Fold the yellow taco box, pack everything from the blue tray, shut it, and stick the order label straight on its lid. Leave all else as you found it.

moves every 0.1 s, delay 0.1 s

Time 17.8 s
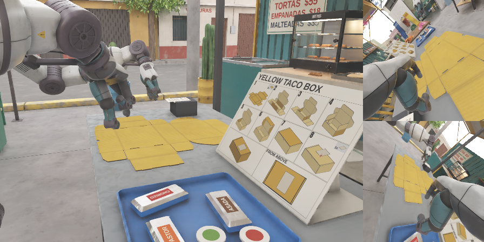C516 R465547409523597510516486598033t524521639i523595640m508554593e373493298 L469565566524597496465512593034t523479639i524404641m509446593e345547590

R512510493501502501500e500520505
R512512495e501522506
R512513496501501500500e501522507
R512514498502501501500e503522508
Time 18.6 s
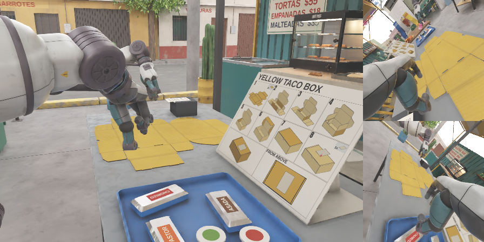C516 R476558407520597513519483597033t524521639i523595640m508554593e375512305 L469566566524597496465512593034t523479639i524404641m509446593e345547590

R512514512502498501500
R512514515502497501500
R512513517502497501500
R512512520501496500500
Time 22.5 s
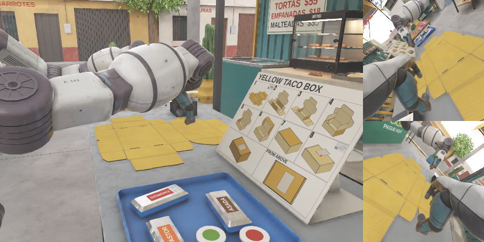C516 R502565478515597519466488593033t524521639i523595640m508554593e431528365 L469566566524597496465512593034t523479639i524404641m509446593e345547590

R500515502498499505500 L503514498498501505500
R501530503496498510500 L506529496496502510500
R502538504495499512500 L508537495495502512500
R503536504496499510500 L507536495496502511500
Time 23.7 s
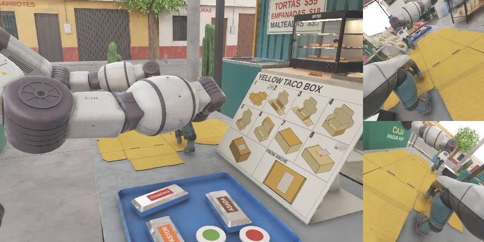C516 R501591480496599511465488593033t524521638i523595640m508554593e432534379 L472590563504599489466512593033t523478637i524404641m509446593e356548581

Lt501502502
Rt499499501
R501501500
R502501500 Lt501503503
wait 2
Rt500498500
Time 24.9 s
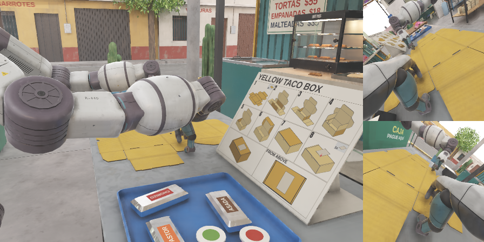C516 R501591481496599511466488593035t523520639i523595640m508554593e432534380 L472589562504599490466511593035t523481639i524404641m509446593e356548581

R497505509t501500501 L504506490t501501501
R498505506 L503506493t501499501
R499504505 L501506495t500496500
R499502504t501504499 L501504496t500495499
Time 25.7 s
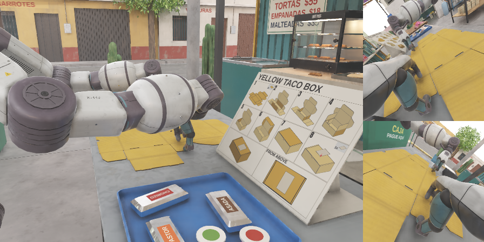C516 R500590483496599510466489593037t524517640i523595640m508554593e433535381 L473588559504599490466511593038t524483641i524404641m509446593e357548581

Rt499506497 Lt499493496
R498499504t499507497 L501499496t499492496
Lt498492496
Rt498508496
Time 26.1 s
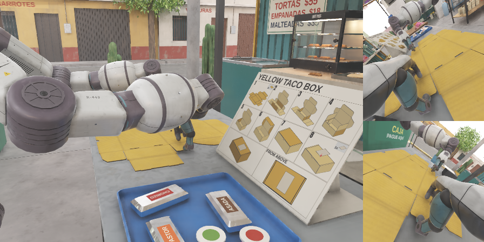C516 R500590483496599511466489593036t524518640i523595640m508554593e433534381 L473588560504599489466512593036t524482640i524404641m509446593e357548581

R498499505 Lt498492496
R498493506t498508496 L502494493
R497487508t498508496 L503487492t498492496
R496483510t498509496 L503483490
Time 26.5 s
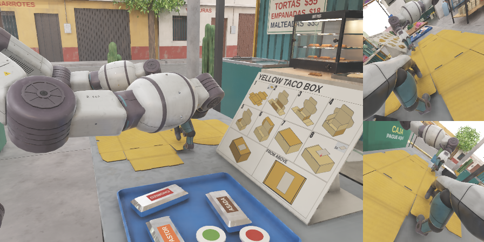C516 R500589483496599511466489593036t524519640i523595640m508554593e433534380 L473587560504599489466512593036t524481639i524404641m509446593e357548581

R495484512t497509495 L503484488t498492496
R495486514 L505486486t498492496
R494488516t498509496 L506488485
R494491518 L507491483
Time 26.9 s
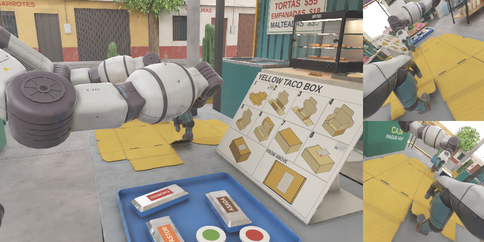C516 R499580485497599510466489593033t523521638i523595640m508554593e434532380 L474579557504599489466511593034t523479638i524404641m509446593e358546581

R496493515 L507493485t501500501
R498492508t500500501 L503492493t502505503
Rt500498501 L499496497500500500500t502506503
Rt500498501
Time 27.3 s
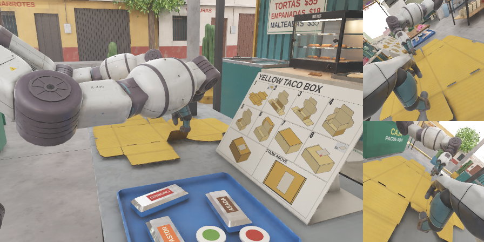C516 R498577491496599511465488593027t522527635i523595640m508554593e435532383 L476575552504599488466512593030t523475637i524404641m509446593e361546580

Rt499498501 Lt500502501
Rt499497502
hold
Rt500497502
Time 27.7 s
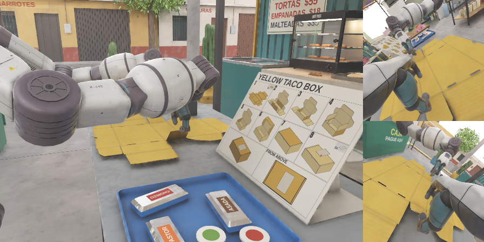C516 R497577491496599511465488593030t521524637i523595640m508554593e435532383 L476575551504599489466512593034t524479639i524404641m509446593e360546580

L499499499
Rt501498501
Rt501499500
Rt502499499
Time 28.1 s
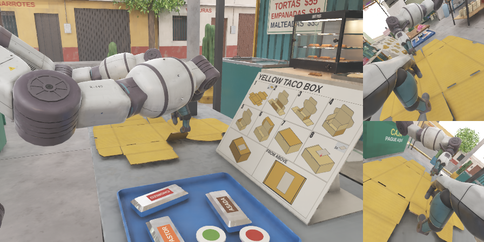C516 R497577491496599511465488593034t522521639i523595640m508554593e435532383 L476575551504599488466512593034t523479639i524404641m509446593e360546580

Rt501500499
R499497499e501496495 L498500504
R496491496502501500500 L495501511
R493489500503501501500 L492501517
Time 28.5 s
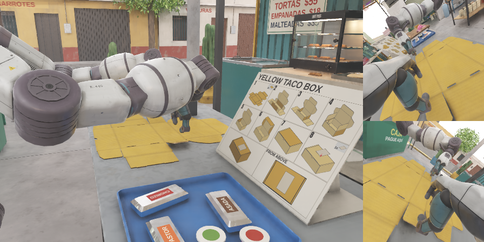C516 R497576491496599511465488593034t523520639i523595640m508554593e435531382 L475575552504599489466512593034t523479639i524404641m509446593e360546580

R490493515503500502500 L491501518
R489498527503499501500 L491502518
R488503531502500501500 L492503519
R488505531502500501500 L492503519
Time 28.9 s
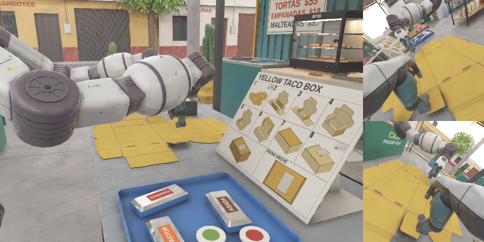C516 R493573496495599516466483593034t523520639i523595640m508554593e435532383 L472575559504599488466512593034t523479639i524404641m509446593e357546583

R488505531502500501500 L492504517
R489510526502500500500 L493509514
R492518521502500500500 L496515508
R495526514e496508510 L499515503
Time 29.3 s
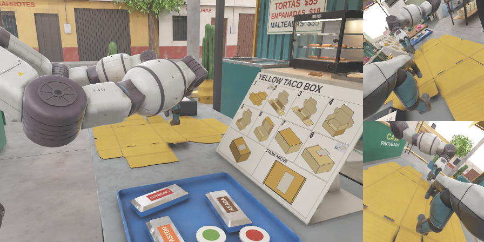C516 R488576510493598518466481592034t523520639i523595640m508554593e434536391 L468578567504599488466512593034t523479639i524404641m509446593e353546586

R497529509 L500508500
R499526504
R498523503
R499515502
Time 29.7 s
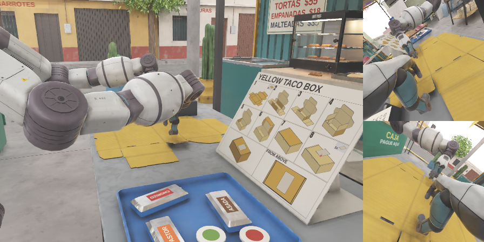C516 R486587514493598519466479592034t523520639i523595640m508554593e432540395 L468582567504599488466512593034t523479639i524404641m509446593e353547585

R500507501
hold
Rt501499502
Rt501498502
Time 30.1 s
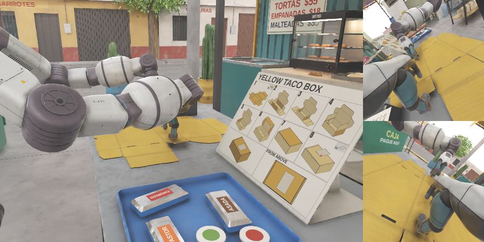C516 R486590514494598519466480592033t523522637i523595640m508554593e432541396 L468582567504599489466512593034t523479639i524404641m509446593e353547585

Rt500498503
L501501501
L502507501
L503514500
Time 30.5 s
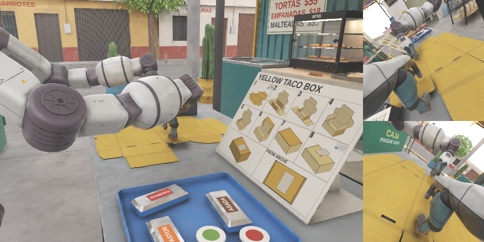C516 R486590514494598519466480592033t523521638i523595640m508554593e432541396 L468582568504599489466512593034t523479639i524404641m509446593e353547585

Rt500498502 L503516500
L503515501
Rt500497503 L502513501
L502512500
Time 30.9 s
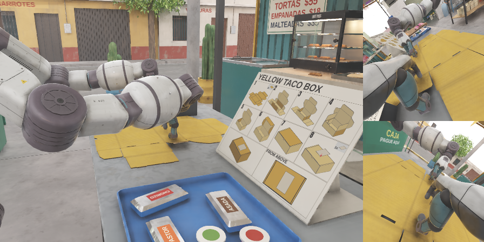C516 R486590514494598519466480592033t523521638i523595640m508554593e432540396 L469588568504599488466512593034t523479639i524404641m509446593e353548584

L502507500
Rt500497502
L503505496
L504505491
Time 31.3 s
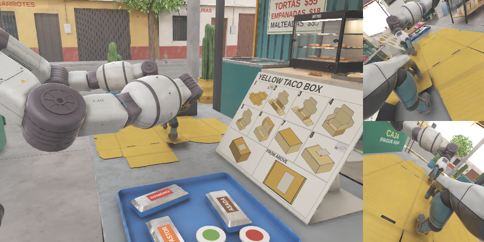C516 R486590515494598519466480592033t523521639i523595640m508554593e432540396 L469590568504599489466512593034t524479638i524404640m509446593e353548583

L505505489
L505505489
L504505491
Lt500500501
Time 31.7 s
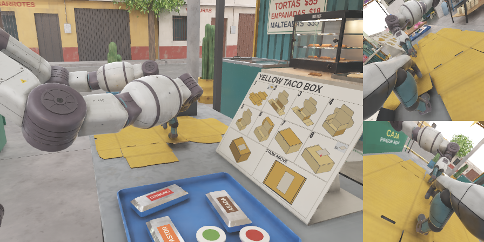C516 R486590515494598519466481592033t523521639i523595640m508554593e432540396 L470590563504599489466511593034t523480638i524404640m509446593e354549582

Rt501496501 L502501499
L501498500t500500502
L501494500
L501491500
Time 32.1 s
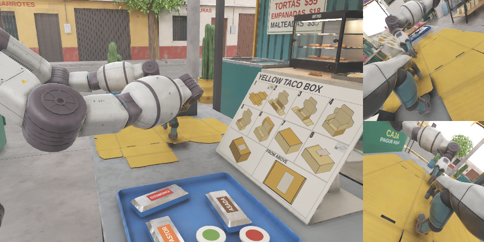C516 R486590515494598519466480592033t523521638i523595640m508554593e432540396 L471589563504599489466512593035t523480640i524404640m509446593e355549582

hold
Lt500500499
L501501501
hold
Rt500497502
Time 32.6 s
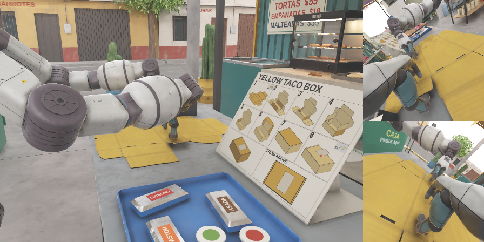C516 R486590515494598519466480592034t524521638i523595640m508554593e432540396 L471587563504599489466512593034t523480639i524404640m509446593e355548582

hold
R500499498t500497501 Lt500499499
R502484493
R506473485
R510475475499500500500t500501500
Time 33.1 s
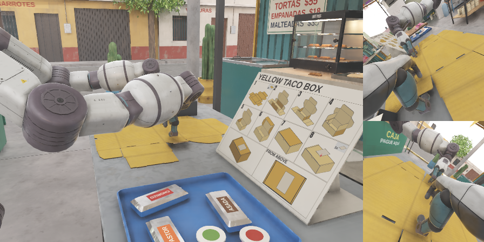C516 R487585513494598519466480592036t523518639i523595640m508554593e432540395 L471587563504599488466512593034t523479638i524404640m509446593e355548582

R511487467497500500500t500502500 Lt500501500
R513494464497500499500e503489478
R514498463497500499500e502489478
R514499463496500499500e501490480 Lt500500501
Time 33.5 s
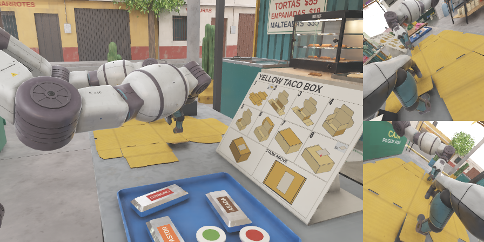C516 R492580498495599516466484593034t524520639i523595640m508554593e433535386 L471587563504599488466512593034t523480638i524404640m509446593e355548582

R512505466
R510517472498499500500
R507527482498499500500
R503528493
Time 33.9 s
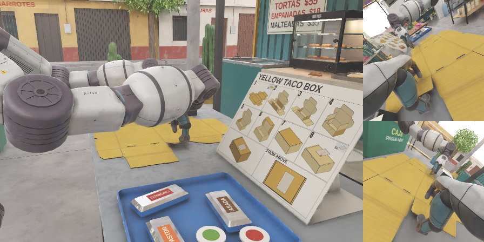C516 R497584484496599512465487593034t524520639i523595640m508554593e433533379 L471587563504599489466512593034t523480639i524404640m509446593e355548582

R499522501
R497510507 Lt500500499
R497503510
R496503511
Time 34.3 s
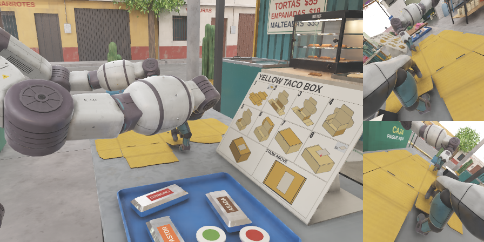C516 R497591485496599511465488593034t523520639i523595640m508554593e432536380 L471587563504599489466512593034t523480639i524404640m509446593e355548582

R496497511 L501498499
R496487510 L502493497
R496478512e505492500 L503487492
R494475515 L504481486
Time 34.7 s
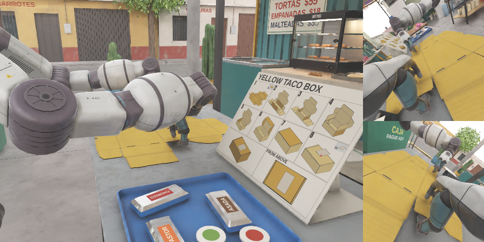C516 R496587490496599511465488593034t524520639i523595640m508554593e432536382 L472585562504599488466512593035t523480638i524404640m509446593e355548582

R492478518501500500500 L506480481t500499500
R492481522502500501500t500501499 L508482478499501499500e508496497
R492486524503500501500t499501499 L509486476497501499500
R491490526504500502500 L510490475495500499500
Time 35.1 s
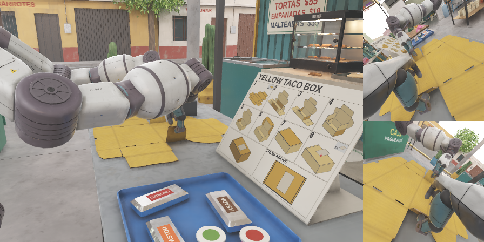C516 R492578498495599513466487593034t524520639i523595640m508554593e434533384 L474576553505599488467513594034t523480639i524404640m509446593e358547581

R490497525506500503500i501497495 L509498475493499498500i501503495
R492504522510500503500i501496495 L508504478490500496500i501505495
R493511518514500504500i501496496 L506510481487500495500i501505496
R495515515517500506500t501500501i501496499 L505515484484500494500i500504499
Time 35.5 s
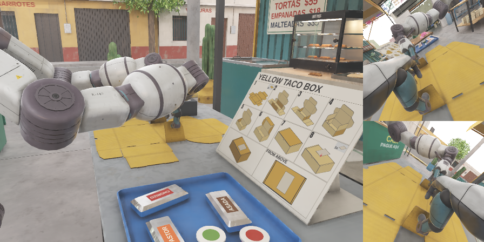C516 R488578509491597524466474591032t523521638i524592636m508554593e433537390 L478576543509597475468526591032t523479639i525408636m509446593e360549576

R495521513517500506500i501495500 L505521487483500494500i501506500
R497527510514500505500i501495500 L504527490486500495500
R497525507509500504500i500495500e489515510 L503524493490500496500i501505500
R498513503t500504497i500498499m500500499 L501513497t501494496i501504498m500500499
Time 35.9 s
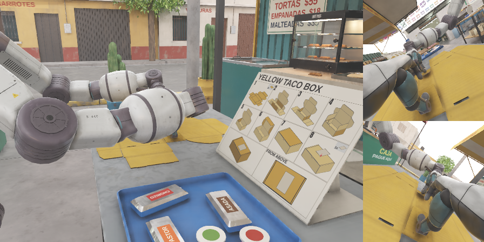C516 R486586515483588545470452582028t523522638i525586635m508554593e426548395 L480584537516588455471548583028t523478638i525414636m509446593e359556568

R500500497498500499500t501507496i501497498m500500497 L498499502502500501500t501491495i501505497m500501496
R504479489492500497500t502511494i501494497m501499496 L496478511508500504500t501490495i500504498
R510459478487501495500t502508497i501495498 L493459524513500504500t501494497i500502499m500500497
R512455466485500494500t500501498i499501500m501500500 L487455534516500505500t500500499i499496501m500500501
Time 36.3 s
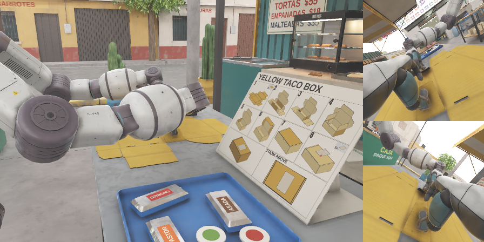C516 R488580512486591538468459586016t524531633i526581633m509553590e428546393 L479578540514591461470541586015t524469632i526420633m509447589e359556570

R506465458485500495500t500496500i499508502m500501503e515467469 L478465535515500506500t500504501i499493502m500499503
R495475456486500496500t499491501i498513503e506474461 L468475530513500505500t500508501i498488502m500499504
R479486458489500497500t500497501i499506502e496485456 L458486519510500504500t500503501i499495501
R464497462494500498500t500496500i499505500e485496453 L448497506506500503500t500504500i499495500
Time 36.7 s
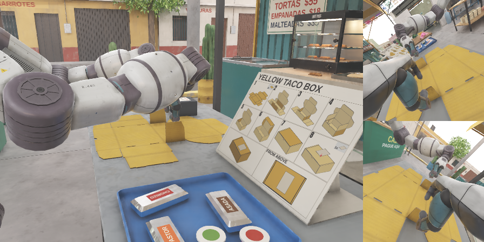C516 R488567493494598518466481592025t524526633i525590635m509554592e433532378 L468565555507598482467519592025t524474633i525410635m509446592e355547583

R454503466t499495505i499505505e478501452 L443503497t499505505i499495505
R451506467499499501500e475501453 L441506493501500501500t498505505
R451507468498499501500t498497504i499503504e474498455 L442507493501501502500i499497504
R452508468t500499502e473495455 L443507493t500501502
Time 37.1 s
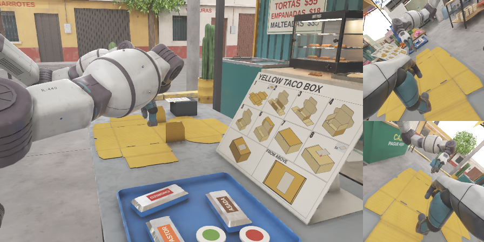C516 R468568478496599514466486593033t523521638i524596640m509554592e425531357 L443566554506599487466514593033t523479637i524405640m509445593e333552591

R452507468499500501500 L443507493500500501500
R451507468499500501500t500500501 L442508493501500501500
R461505474499499500500 L453505495
R480504487 L476503497
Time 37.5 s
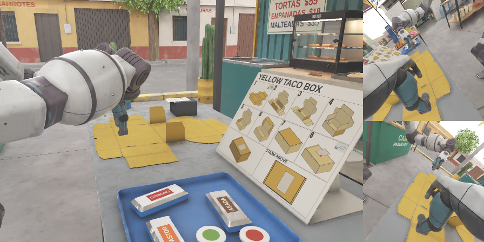C516 R448571464497599512466488593034t523521639i523596640m509554592e412528337 L418569552506599489466512593034t523479639i523405640m509445593e309554596

Rt500500499 L495502499499501502500
R503502501
hold
L499500500
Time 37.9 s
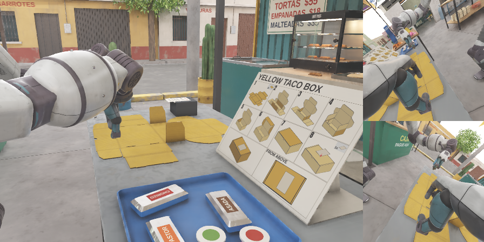C516 R445571462496599511466488593034t523521639i523596640m509554592e409526333 L415570551504599489467512594034t523479639i523405640m509445593e303553597

hold
R498499500 L498500500
R499499500 L499500500
hold
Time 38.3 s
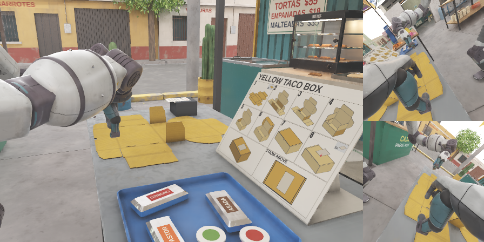C516 R444571462496599511465488593034t523521638i523596640m509554592e409526333 L414569551504599489467512594034t523479639i523405640m509445593e303553597

hold
hold
R498517504 L501517497
R496534507500501500500 L502534494
R496540507 L502540493
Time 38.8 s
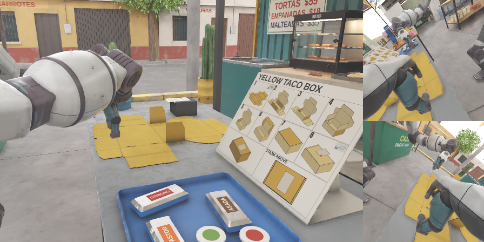C516 R444573462496599511465488593034t523521638i523596640m509554592e409527334 L414572551504599489467512594034t523479639i523405640m509445593e302554596

R498536505 L503535495
R498530503500500500500e497509504 L501530496
R499521502 L500521497
R500510501 L500510500
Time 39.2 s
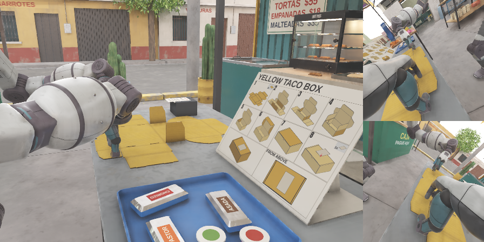C516 R443589465496599511466488593034t523521638i523596640m509554592e407534336 L415588548504599488467512594034t523479639i523405640m509445593e300559592

L500503500t499500500
Rt501499501
R500503500t501499502 Lt499502501
R500503501t501498502 L501502499t500502501
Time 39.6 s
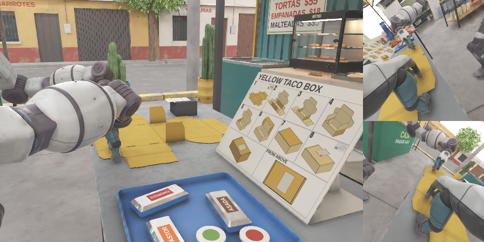C516 R443591465497599511466489593033t522522638i523596640m509554592e407534337 L415590548504599489467512594033t523478638i523405640m509445593e300559591

R498503505t501498502 L502503495
R496504509t501498502 L504503491
R496504511 L505504489t501501502
R496504511 L505504490
